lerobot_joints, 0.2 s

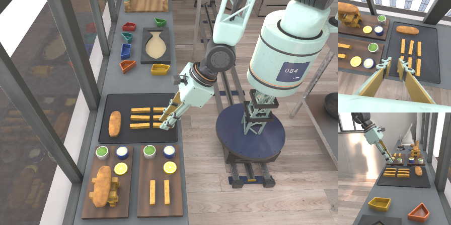R joints 49 44 125 55 -20 -17, 450 -621 80, 4 -47 -88, -100 -3 -2, 26. Torso joints 222. Camera 1010 -631 793, -64 3 -76, 3 100 1
{"j1.pos": 48.5, "j2.pos": 43.6, "j3.pos": 125.3, "j4.pos": 54.8, "j5.pos": -20.4, "j6.pos": -16.6, "grip.pos": 15, "t1.pos": 222.4}

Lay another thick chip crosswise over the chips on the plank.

{"j1.pos": 47.9, "j2.pos": 44.7, "j3.pos": 126.3, "j4.pos": 58.6, "j5.pos": -24.7, "j6.pos": -14.7, "grip.pos": 15, "t1.pos": 222.4}
